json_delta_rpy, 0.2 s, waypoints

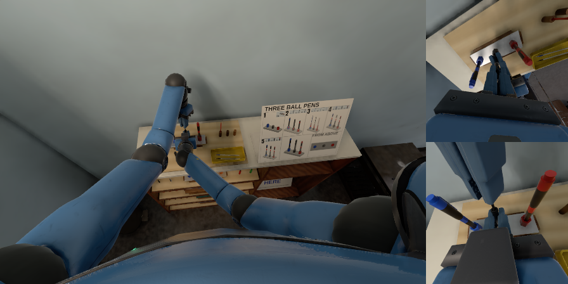R 635 61 85, 87 0 -50, -1 -100 0, 10. L 636 61 166, -10 0 -99, -60 -80 6, 8. Base. Camera 97 -8 859, 52 -7 -85, -13 -99 0

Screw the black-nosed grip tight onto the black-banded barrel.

{"right": {"position": {"x": 0.4, "y": 0.0, "z": -0.4}, "rotation": {"roll": 0.0, "pitch": 0.1, "yaw": 0.0}, "grip": 0.00}, "left": {"position": {"x": -0.3, "y": 2.9, "z": -3.5}, "rotation": {"roll": -4.0, "pitch": 0.5, "yaw": 0.5}, "grip": 0.00}, "base": {"forward": 0.0, "left": -0.2, "turn_left": 0.0}}
